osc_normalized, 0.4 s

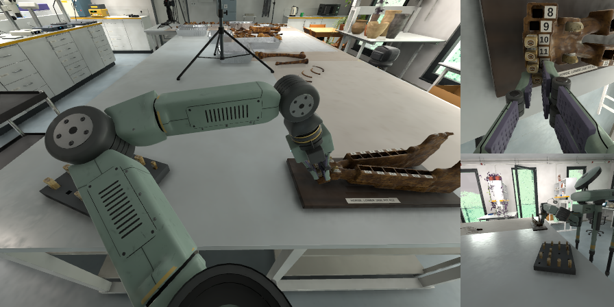R 540 -245 99, 1 -50 -86, 1 -86 50, 11. Base. Head -1 43. Camera 239 -1 451, 73 -1 -68, -1 -100 0

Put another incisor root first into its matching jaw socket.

[0.000, -0.004, -0.007, 0.000, 0.000, 0.000, 0.56, 0.000, 0.000, 0.000, 0.000, 0.000]
